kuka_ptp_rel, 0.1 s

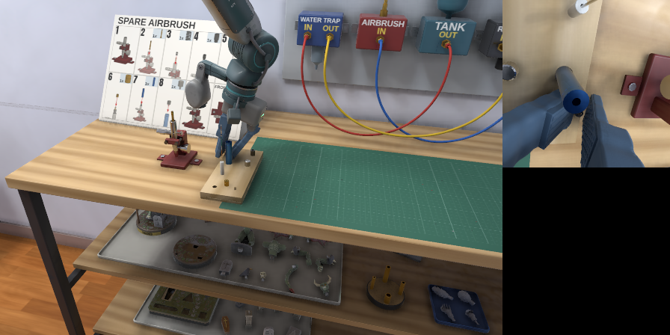R joints 9 82 56 20 49 -33, 700 -43 25, -5 28 -96, -16 95 28, 11. Torso joints 336. Camera 72 -469 417, 76 42 -50, 49 -87 1

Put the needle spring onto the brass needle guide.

PTP_REL {A1 -0.90, A2 -0.55, A3 1.14, A4 -3.05, A5 -1.89, A6 2.73}
